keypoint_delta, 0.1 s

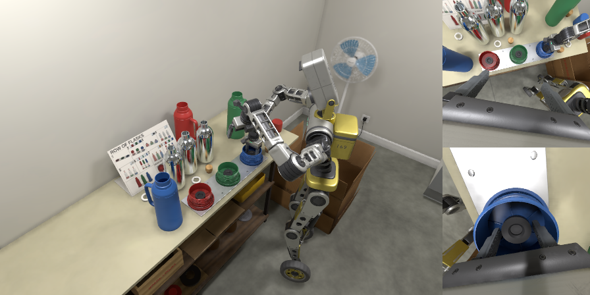R 201 1274 1461, -3 100 -3, -75 0 66, 66. L 92 826 1094, -16 91 39, 92 0 39, 110. Base. Camera 2106, 0 64 77, 100 0 0

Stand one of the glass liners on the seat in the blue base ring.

R500484500505500496496500504 L500500500 B500500500
